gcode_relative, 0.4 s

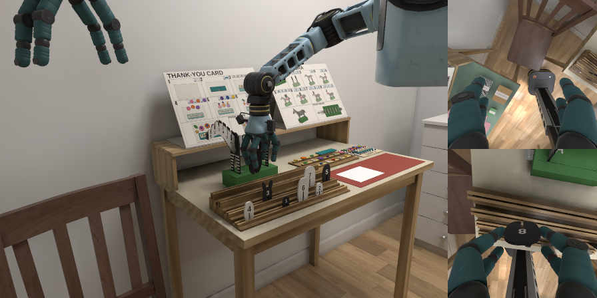R 426 -201 148, 0 1 -100, -34 -94 -1, 50, tips 19 -33 131, 19 33 131, -19 40 131, -19 -40 131. L 497 320 447, 0 0 -100, 0 -100 0, 112, tips 19 66 131, 19 -66 131, -19 -66 131, -19 66 131. Base. Camera 107 634 427, 45 -85 -26, -89 -45 -4

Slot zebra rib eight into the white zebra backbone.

T1 G91 G1 X40.7 Y-57.6 Z49.3 A-0.3 B0.2 C30.3 S35.1
